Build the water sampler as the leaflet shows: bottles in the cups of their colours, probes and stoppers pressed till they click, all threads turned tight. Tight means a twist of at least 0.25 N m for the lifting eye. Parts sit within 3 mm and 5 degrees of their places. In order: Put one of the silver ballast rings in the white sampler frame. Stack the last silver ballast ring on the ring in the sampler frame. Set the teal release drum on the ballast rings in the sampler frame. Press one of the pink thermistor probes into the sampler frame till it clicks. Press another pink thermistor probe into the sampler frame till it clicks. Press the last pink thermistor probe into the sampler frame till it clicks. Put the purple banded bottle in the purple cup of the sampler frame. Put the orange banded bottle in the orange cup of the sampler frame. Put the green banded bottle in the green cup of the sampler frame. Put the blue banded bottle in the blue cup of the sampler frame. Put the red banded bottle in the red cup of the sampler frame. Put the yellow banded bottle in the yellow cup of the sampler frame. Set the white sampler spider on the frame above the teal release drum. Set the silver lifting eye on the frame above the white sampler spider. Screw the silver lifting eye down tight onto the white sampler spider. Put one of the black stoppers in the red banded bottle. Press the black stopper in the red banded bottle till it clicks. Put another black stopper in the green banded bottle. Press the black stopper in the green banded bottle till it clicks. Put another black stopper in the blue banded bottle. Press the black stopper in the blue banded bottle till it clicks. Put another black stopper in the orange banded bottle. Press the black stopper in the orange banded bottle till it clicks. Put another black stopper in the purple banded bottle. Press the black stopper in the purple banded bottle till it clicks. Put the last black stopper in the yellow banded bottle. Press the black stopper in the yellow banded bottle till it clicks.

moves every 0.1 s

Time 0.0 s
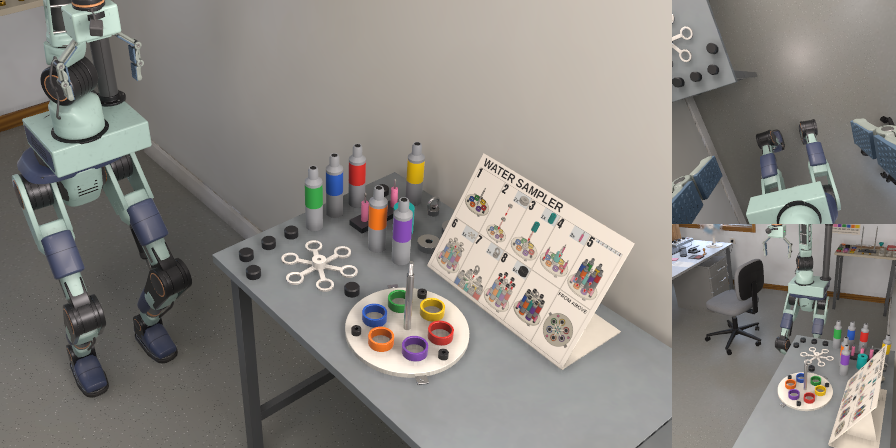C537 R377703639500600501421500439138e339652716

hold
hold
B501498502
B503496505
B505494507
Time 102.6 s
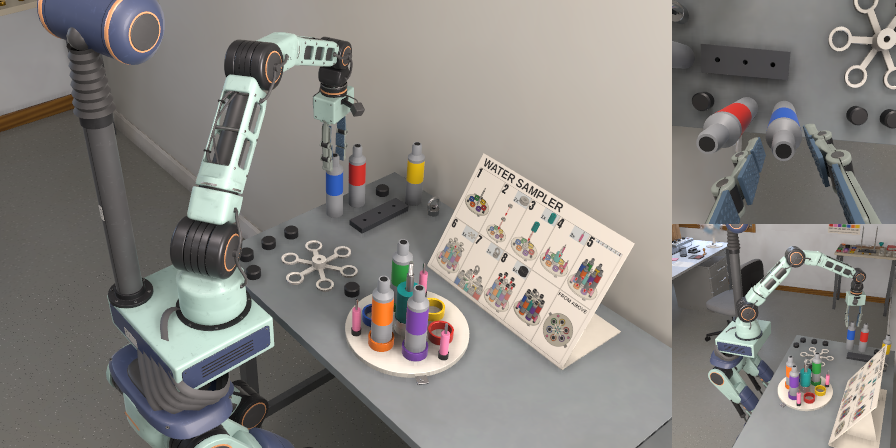C537 R497776688500600500449499414049e459676614

R500500500500500500460
R500500500500500500460
R500500500500500500461
hold
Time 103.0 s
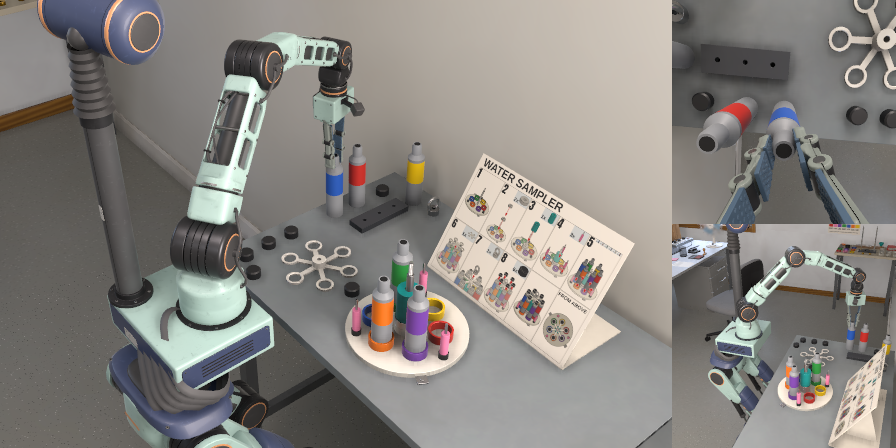C537 R497776688500600500449499414024e459676614

hold
hold
hold
R501489498
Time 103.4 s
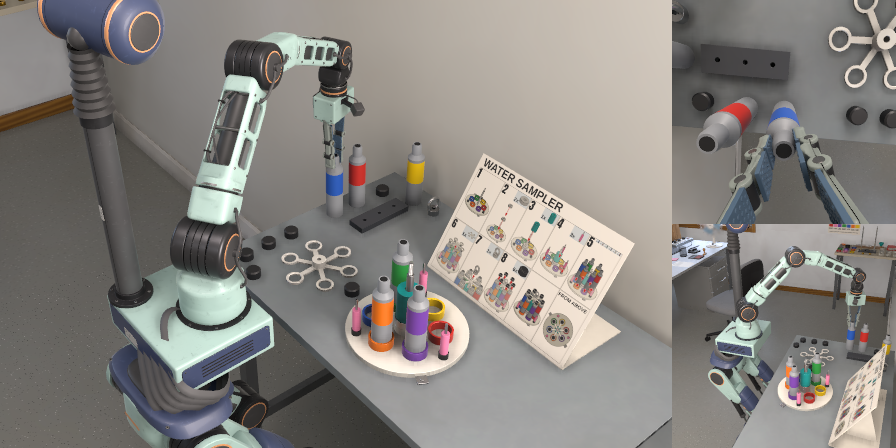C537 R496776688500600499449499414024e459676614

R501479494
R503475483
R506479472
R509484460
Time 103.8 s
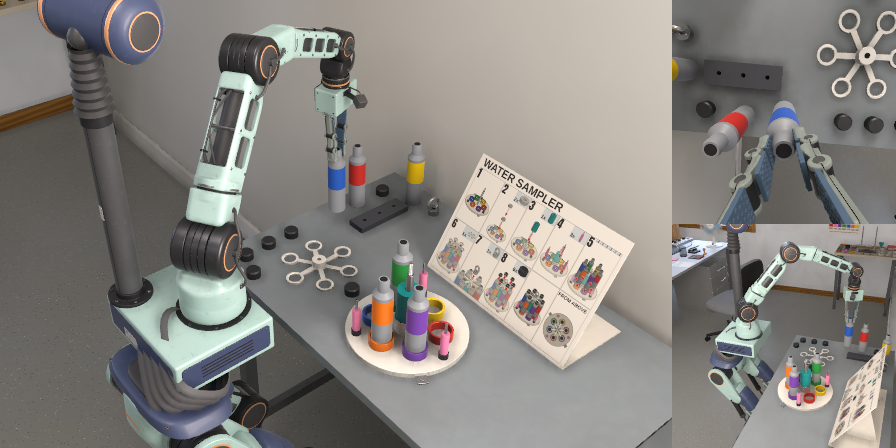C537 R499766679500600500449500414024e458670607

R510489453500499500500
R510493450
R510494449
R511495449
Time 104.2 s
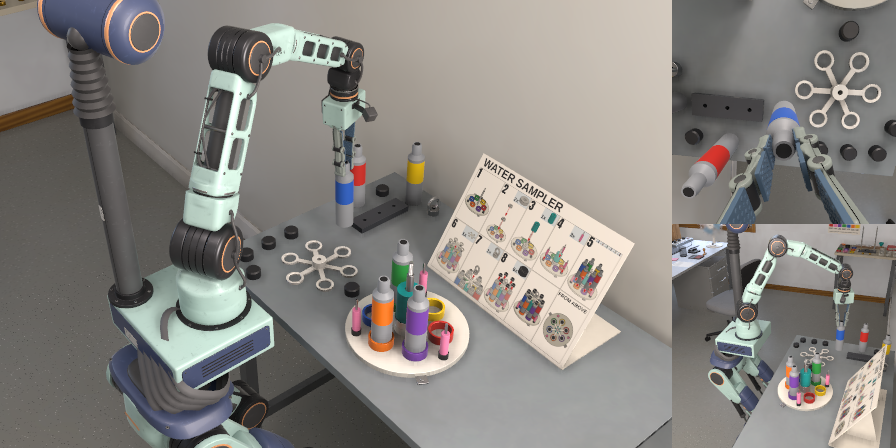C537 R503763661500600501450501414024e456660592

R511494449
R510494450499499500500
R510494449
R510495450
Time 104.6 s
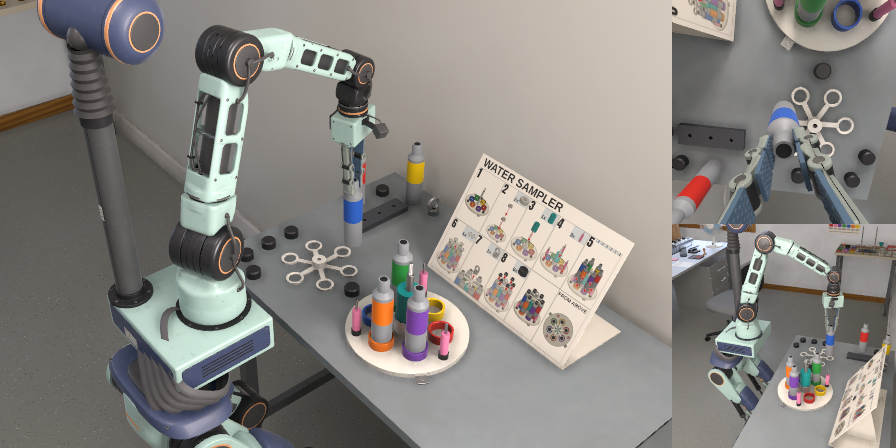C537 R508761636500600501450501413024e453655578

R511495450
R511495449
R511494449499499500500
R510494449
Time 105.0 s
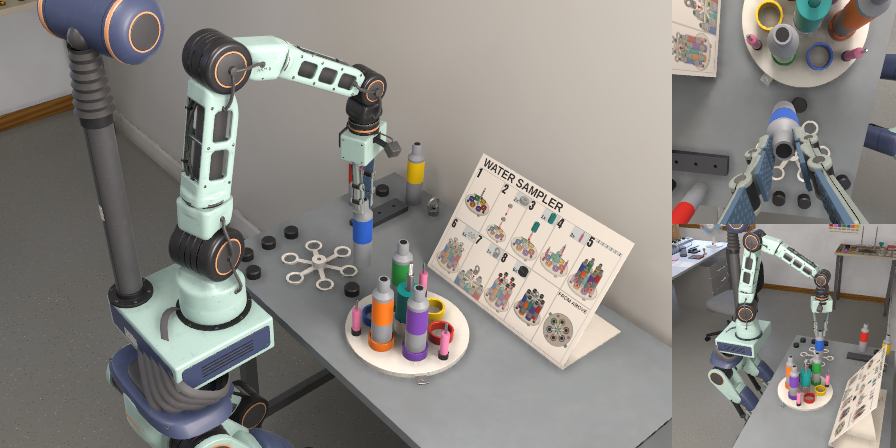C537 R513758613500600501451501413024e449652566

R510495450
R510496450
R510498451
R509503457
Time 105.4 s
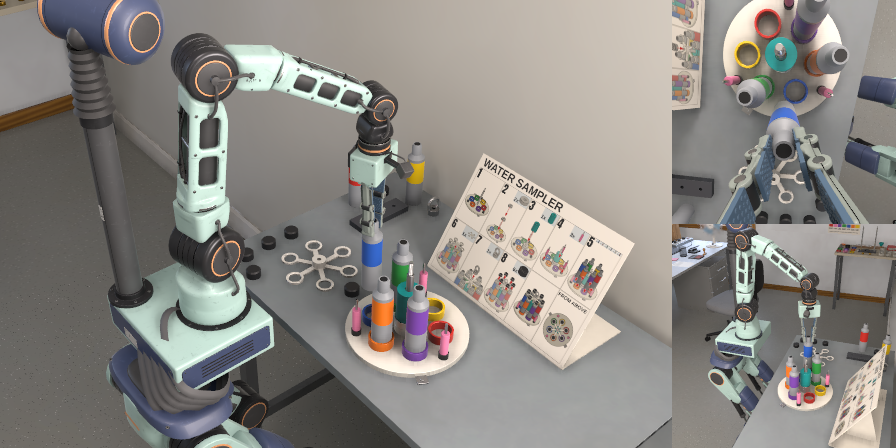C537 R518757592500600501451501413024e445651557

R507509465499499500500
R505515479
R502517490
R501511497
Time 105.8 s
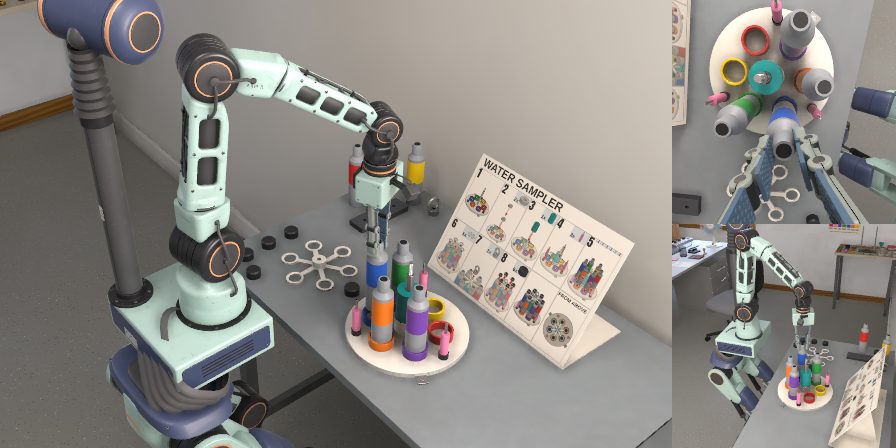C537 R519763584499600500452500412024e446651557

hold
hold
hold
R499503501
R499507501500500501500
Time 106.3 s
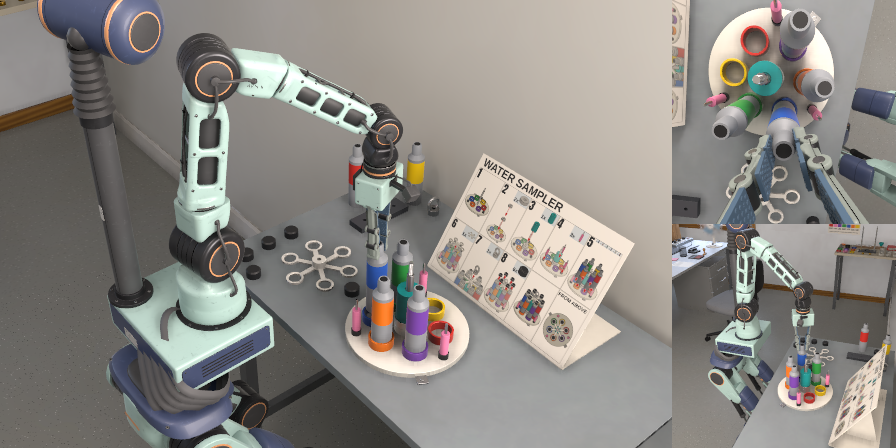C537 R519764584500600500452500412024e447651558

R499509501
R500509500
R500510500
R500511500
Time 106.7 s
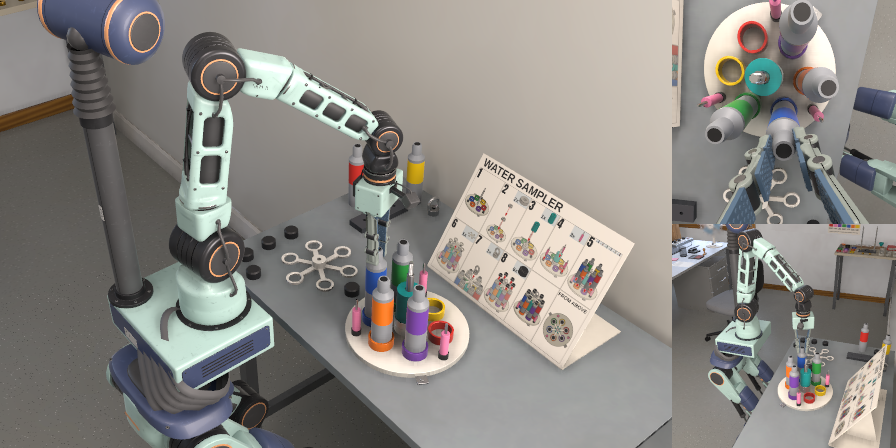C537 R519768584499600500452500412024e449651560

R500511500
R500509500
R500505500
hold
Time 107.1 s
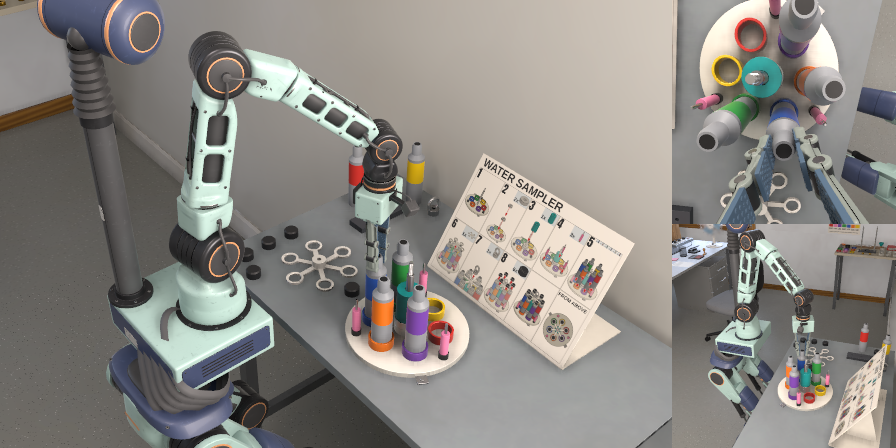C537 R519772584499600500452500412024e451651561

R499500500
hold
R500500500500500500513
hold
hold
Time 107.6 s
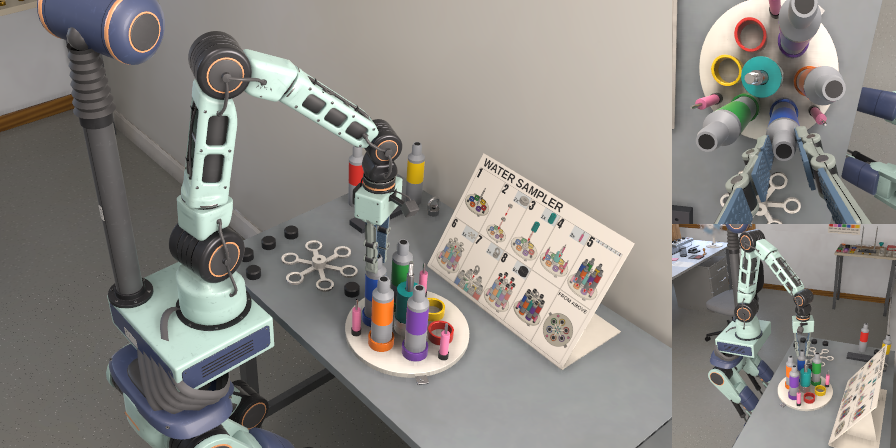C537 R519772584499600500452500412034e451651561

hold
R500498500
R500489500
R500478500
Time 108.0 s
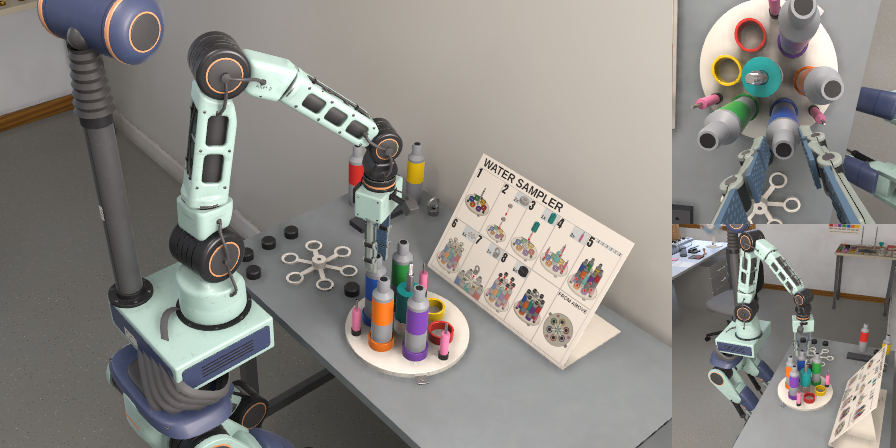C537 R519771584499600500452500412037e450651561

R500470503500499499500
R500470508500498499512
R499476521499496499500
R498484534499494499500
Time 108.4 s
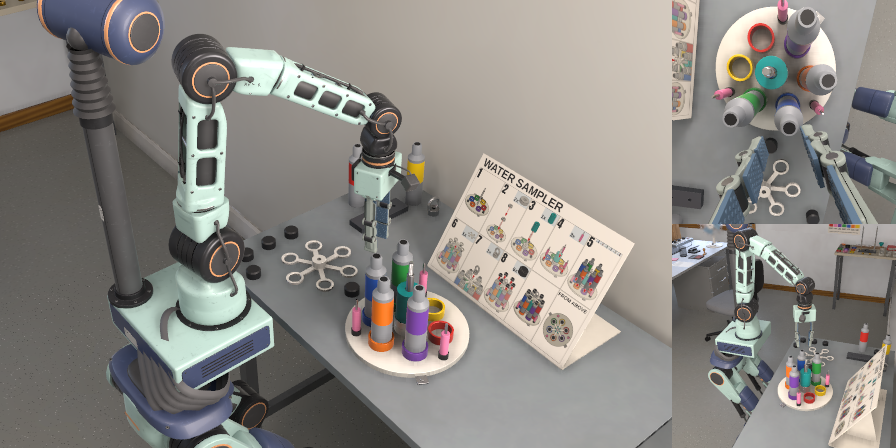C537 R519759587500600500454500411042e445651557

R497493546499493499500
R497498551499492498500
R497500554499491498500
R497500555500490497500
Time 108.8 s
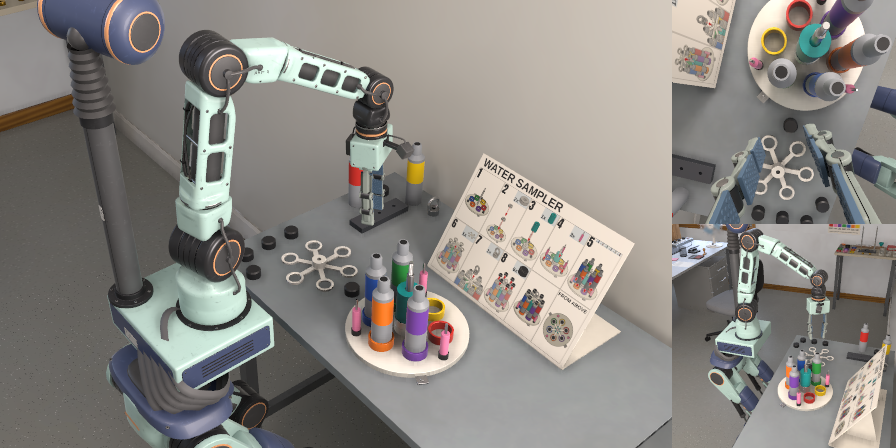C537 R518756607503600498464499407049e449651564

R497500555500489497500
R497499554500489497500
R497500554500489497500
R497500554500489497500e506509530
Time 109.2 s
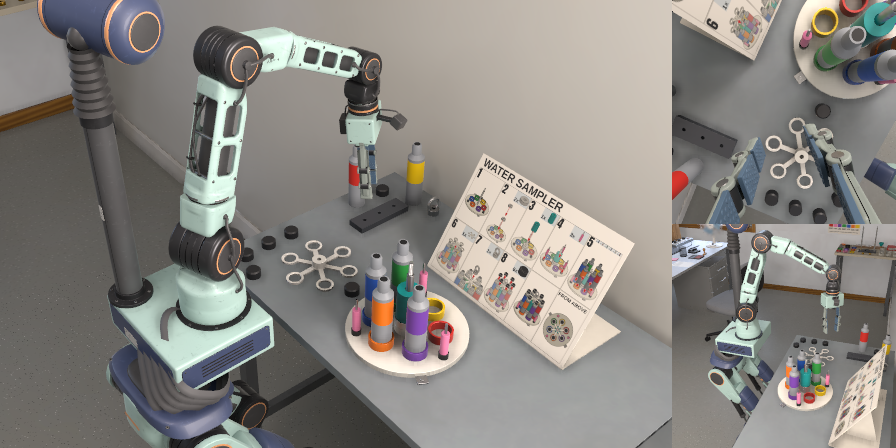C537 R516757634508600498482499402049e453654576

R497500553500489497500
R497500555501489497500
R497500554501489497500
R497500553501489497500
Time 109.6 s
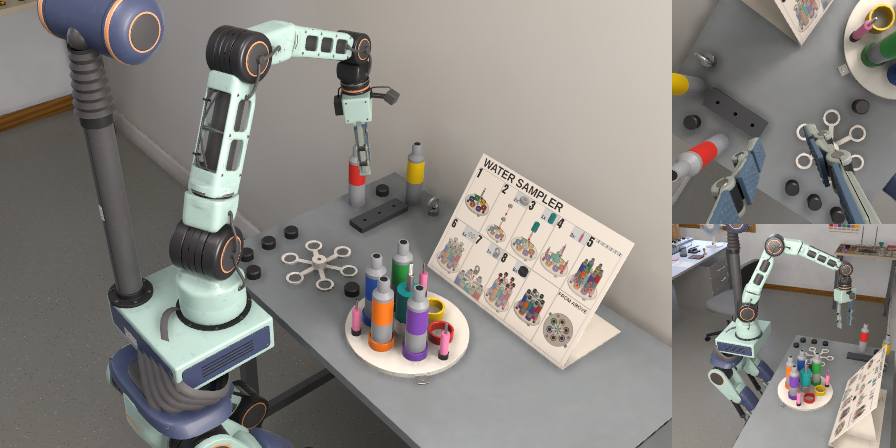C537 R514757657512599499498499400049e456660590

R497500554501490496500
R497500555501490496500
R496501554501490497500
R497502553501491498500
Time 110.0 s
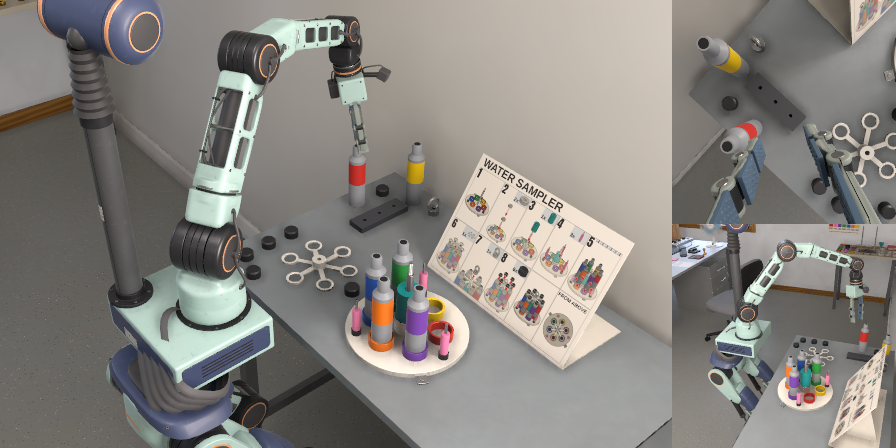C537 R512757678516599501512499401049e459668604

R497507549501492498500
R498512541501494498500
R499516527502495498500
R499517515502496499500
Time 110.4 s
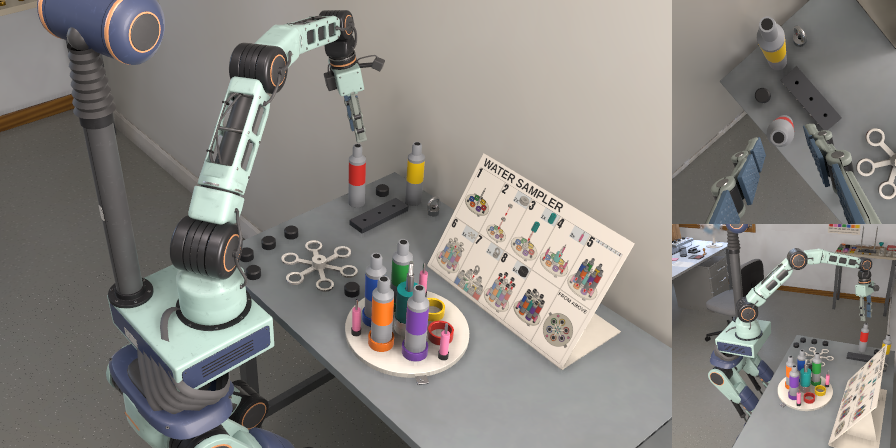C537 R511762698519598503523499403049e461679616

R499511505
hold
hold
hold
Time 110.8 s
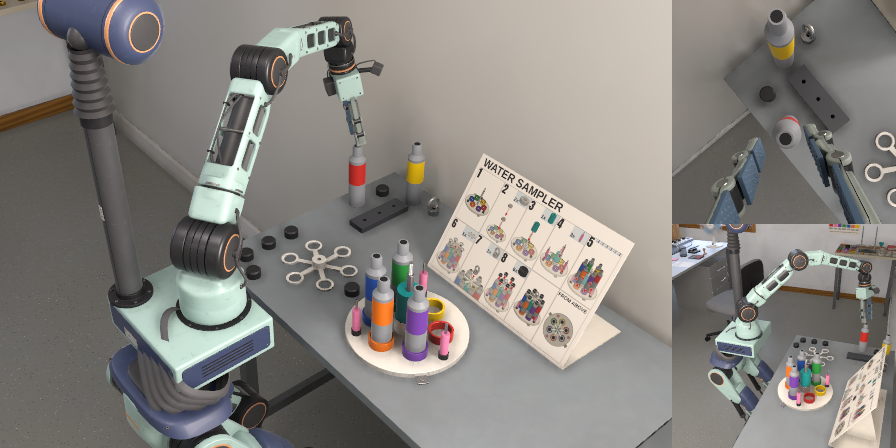C537 R511765700519598505525500403049e461680617

hold
R501511500500500499500
R500523499
R500527500
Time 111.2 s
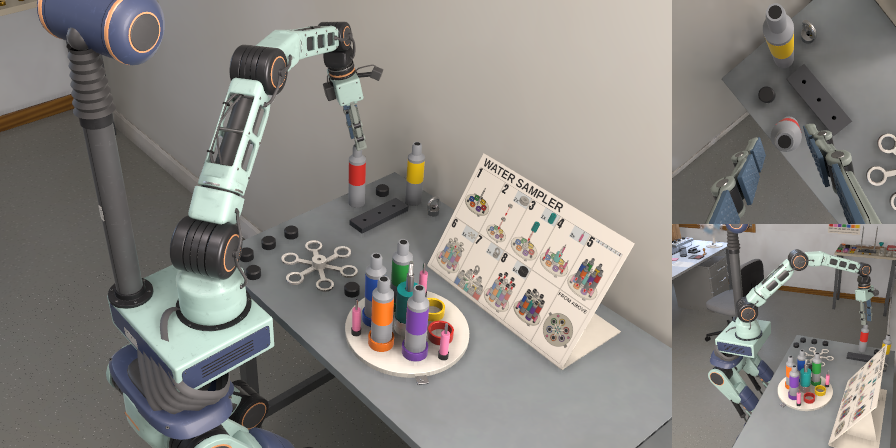C537 R511768700520598505525500403049e461681618

R500522500
R500513500
hold
hold
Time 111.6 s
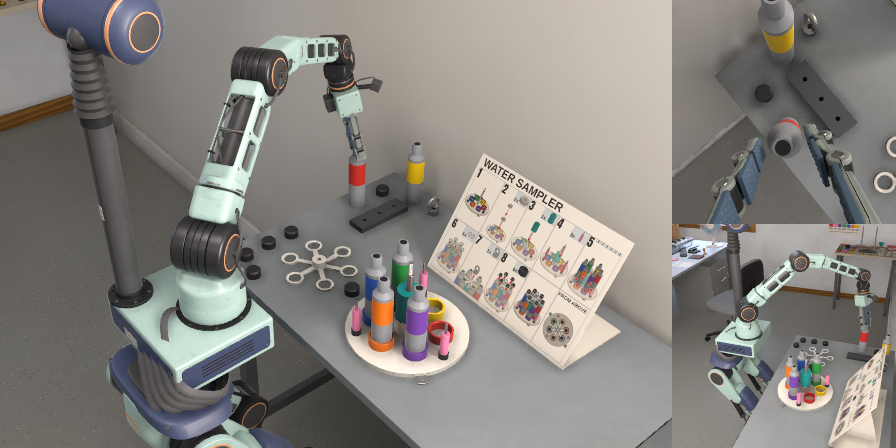C537 R511776699520598505525499403049e461682619

R500500500500500500460
R500500500500500500460
R500500500500500500460
R500500500500500500460
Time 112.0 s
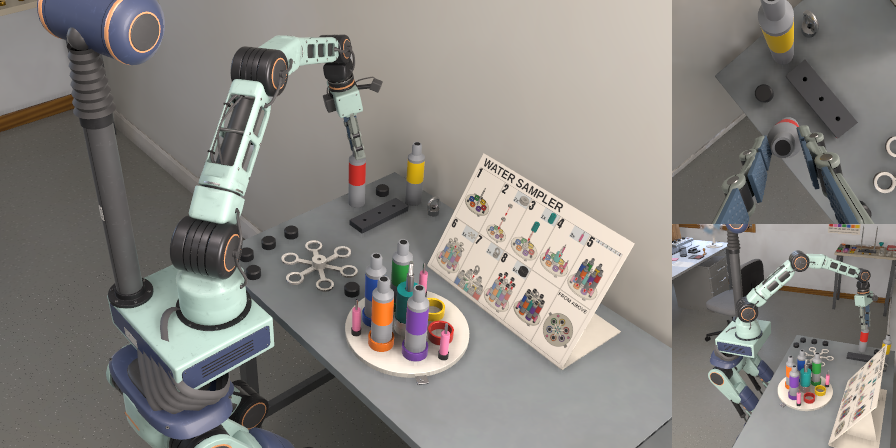C537 R511776699520598505525499403027e461682619

hold
hold
hold
hold
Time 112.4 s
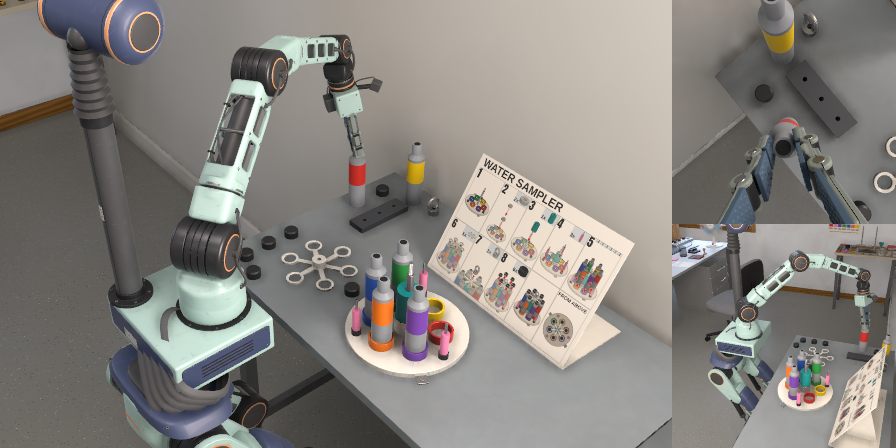C537 R511776699520598505525499403023e461682619

R500488499
R501475498
R502461496
R503454493
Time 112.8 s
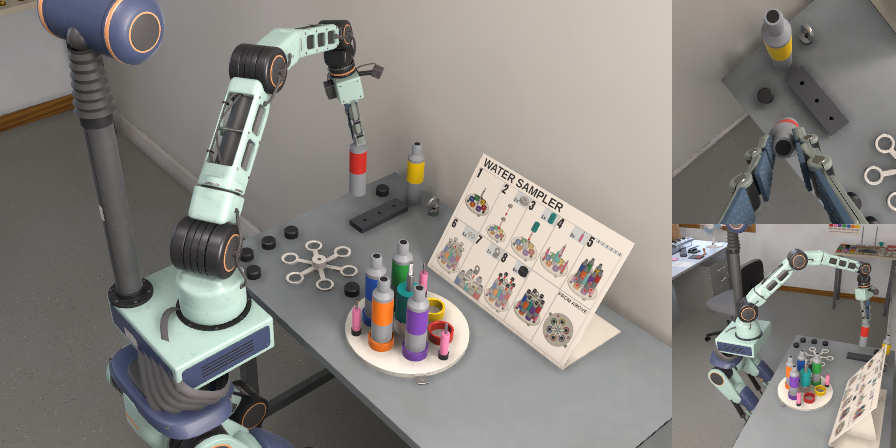C537 R511766699520598505525499403023e461680617

R504450486
R506449479
R509454472
R511459466
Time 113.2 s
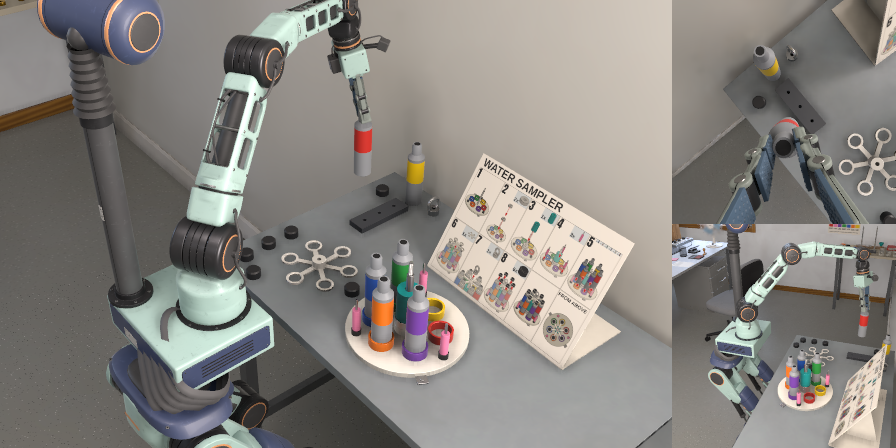C537 R515743689520598505525500403023e460672608

R513465460
R514469456
R515475454
R516479452
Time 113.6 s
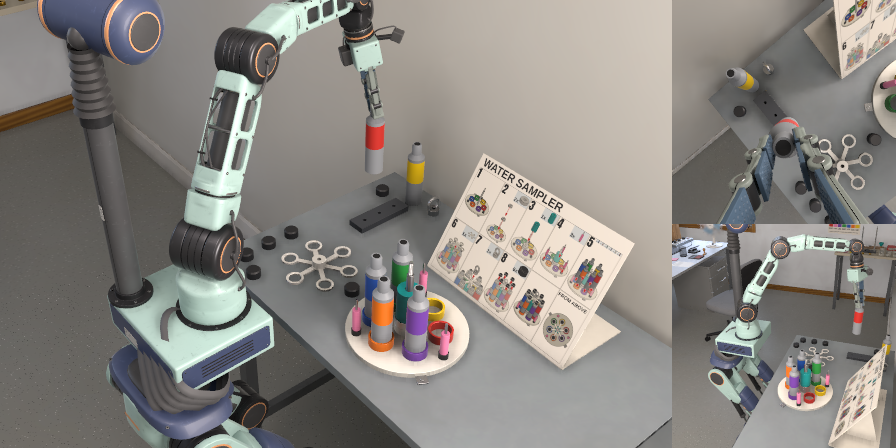C537 R520732672520598505525500403023e458662594

R516483451499499500500
R516486449
R516489449
R516491449
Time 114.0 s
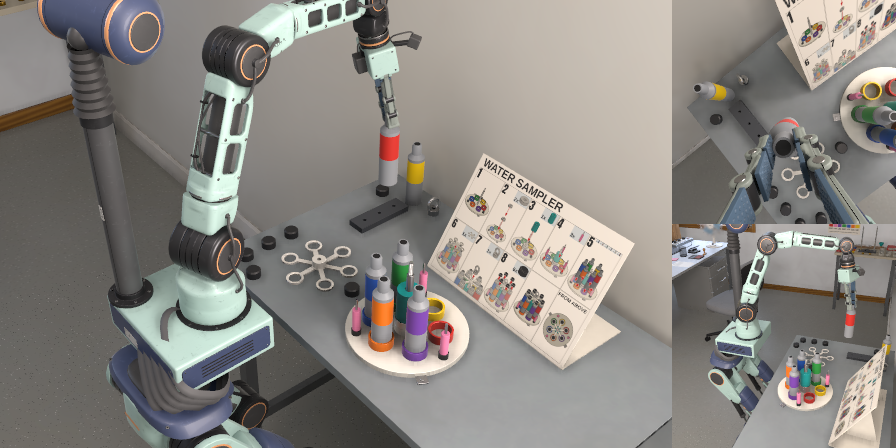C537 R529725648520598506526500404023e455656580

R517494449
R517496448
R516498448
R516499448
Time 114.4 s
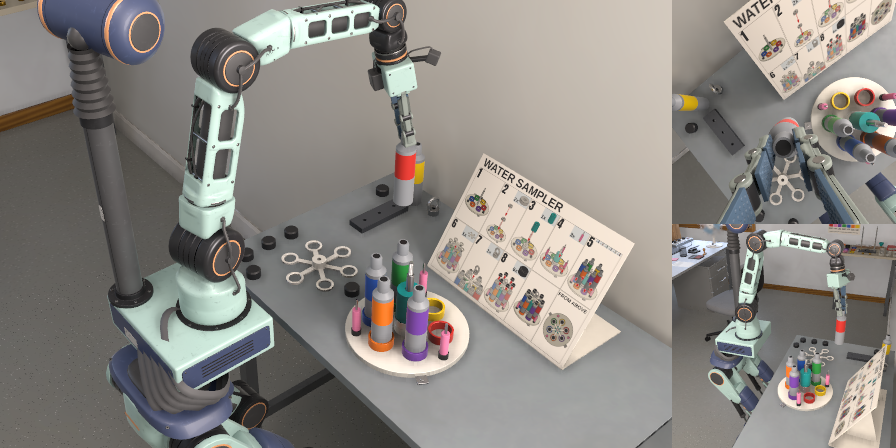C537 R536723625519598506526500404023e452653569

R517501448
R517503448499499500500
R516506449
R516510449
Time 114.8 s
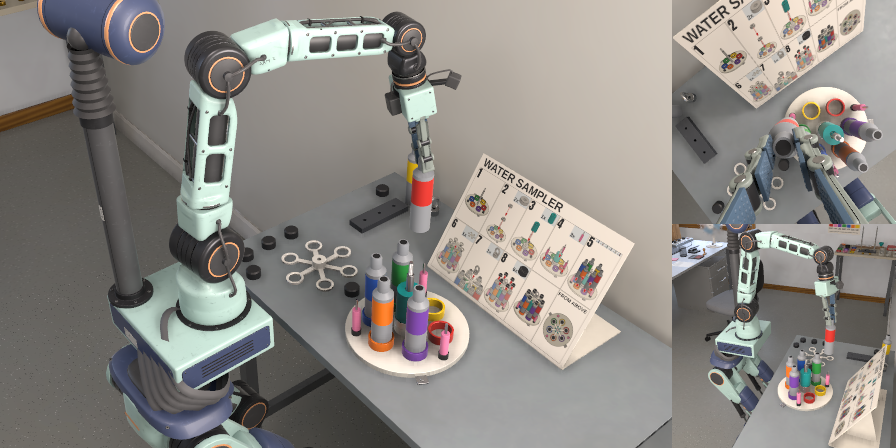C537 R544725603519598506527500404023e450651562

R516515450
R515519452
R514525455500500500500
R513531459
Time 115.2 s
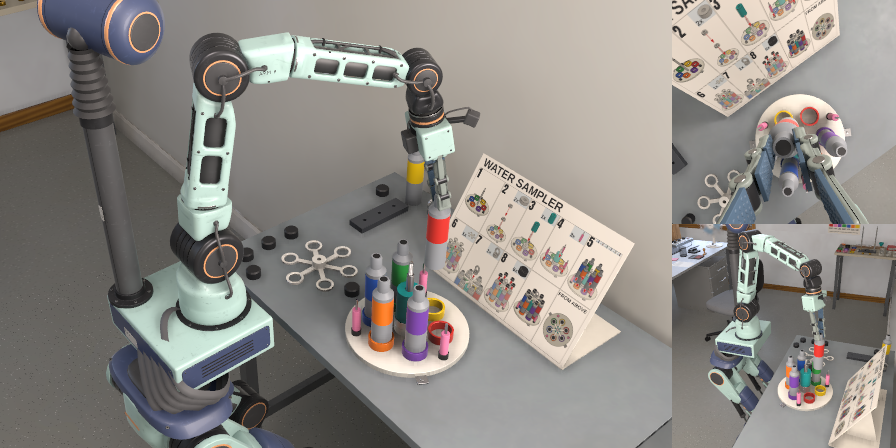C537 R550735582519598506527501404023e451651559

R511538465
R509544472
R506545481
R504543489
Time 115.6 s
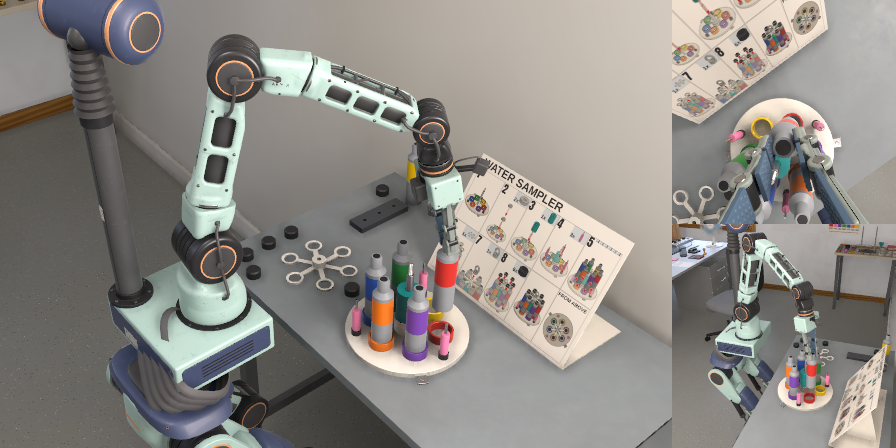C537 R554751572519598506527501404023e457653561

R502535495500499500500
R500526498
R499512499
R500503500
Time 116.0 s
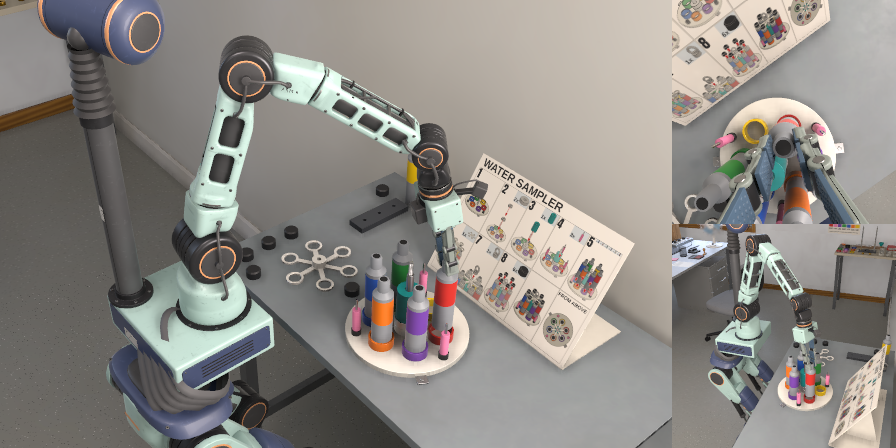C537 R554763570520598506528501404023e462654563

hold
hold
R499503500
R499507501499500500500
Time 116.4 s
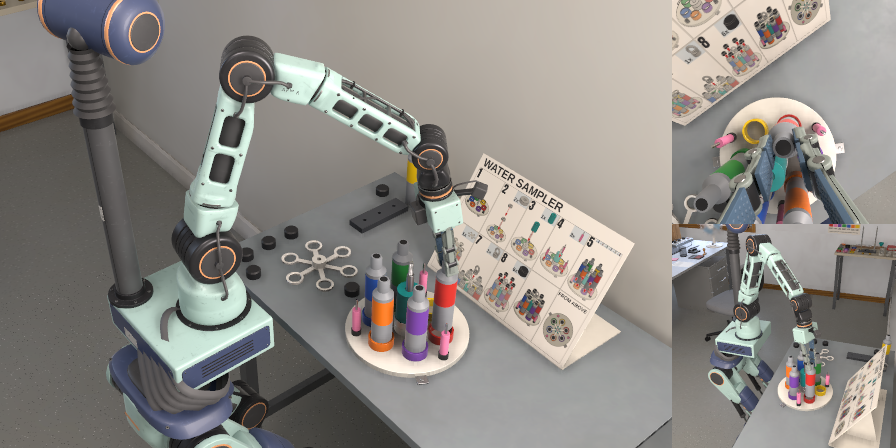C537 R554764570519598506528500404023e462654563

R499509501
R500509500
R500510499
R500511500
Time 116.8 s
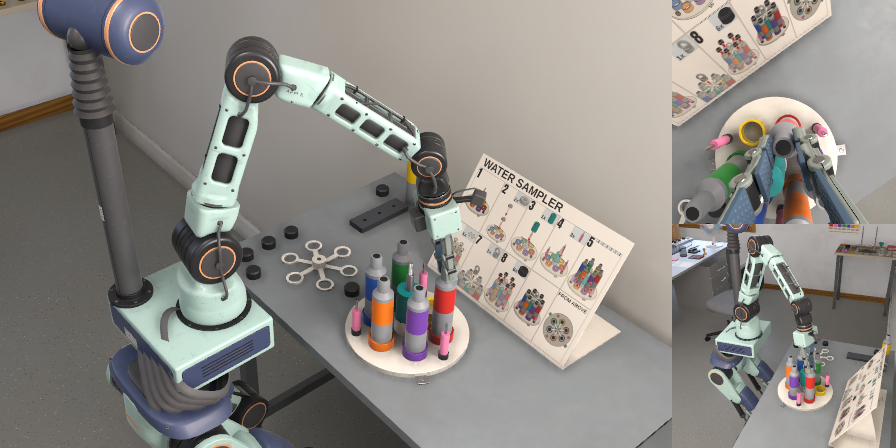C537 R554769570519598505528500404023e464655564

R500511501
R500510500
R500506500
hold
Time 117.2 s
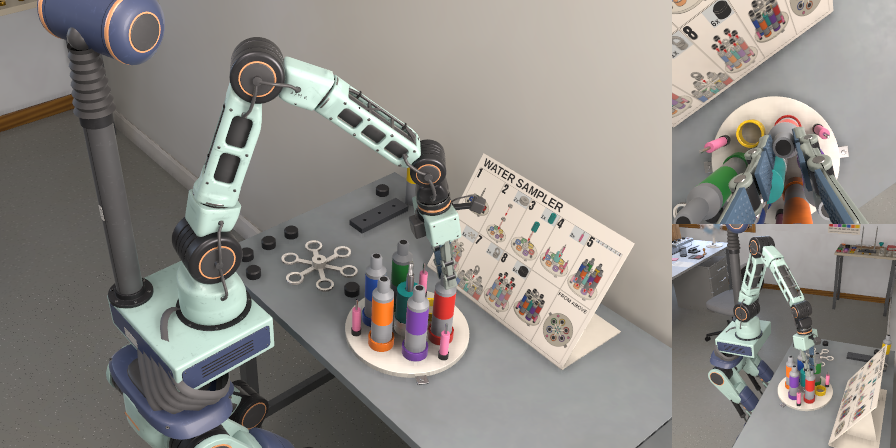C537 R554772570520598505528500404023e466655565

hold
R500500500500500500513
hold
hold
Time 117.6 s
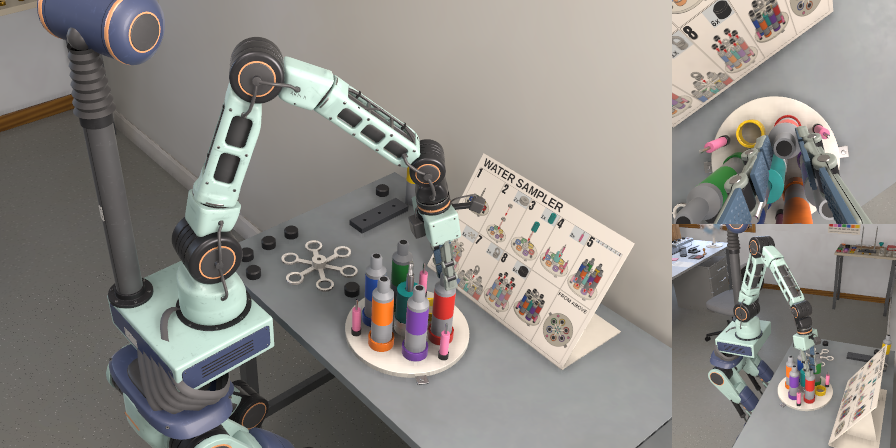C537 R554772570520598505528499404036e466655565

hold
hold
hold
R500494500
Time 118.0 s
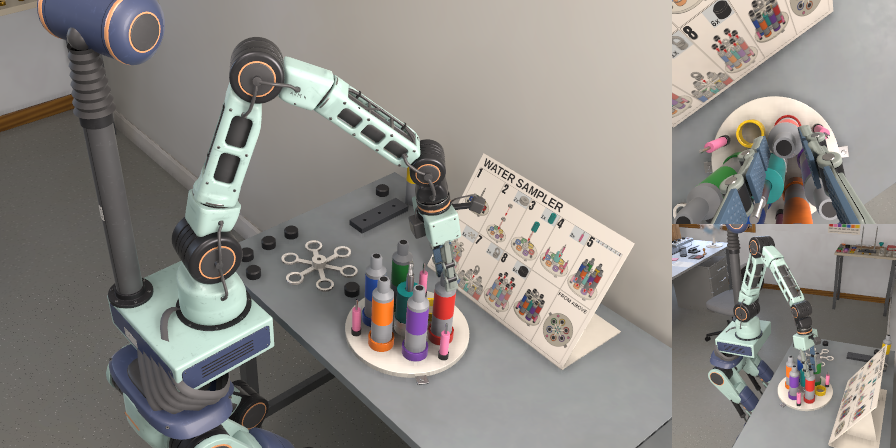C537 R554772570520598505528499404037e466655565

R500483500
R499473502
R500469506500500499500
R500473515500500499512
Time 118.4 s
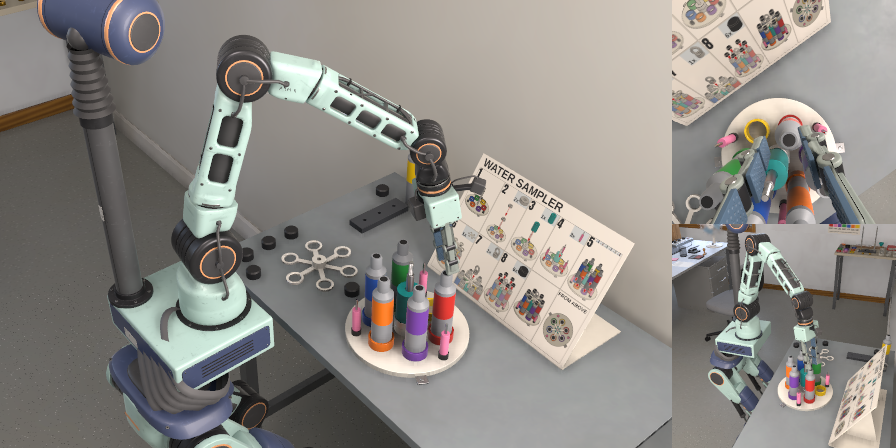C537 R554760572521598505528499404037e461654563

R500480530501499498500
R499490542501499498500
R498496551501499497500
R498499555501499497500
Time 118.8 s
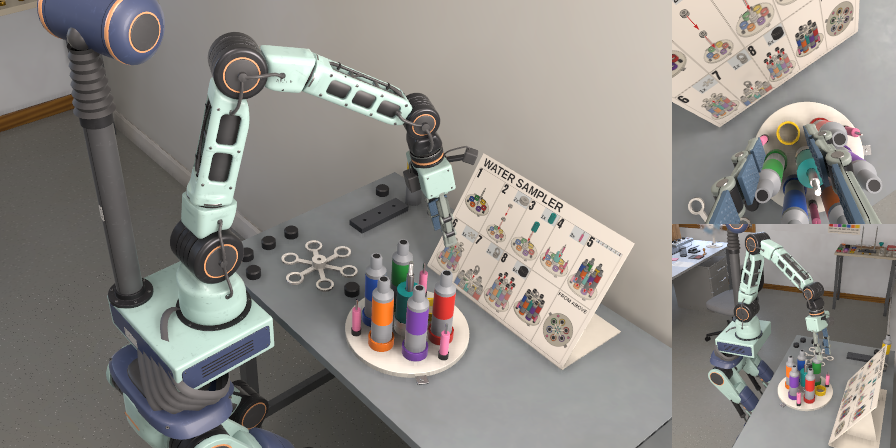C537 R553757591524597507529499404049e458653565

R498500556501499497500
R499500556501499497500
R498500556502498496500
R498500555502498496500
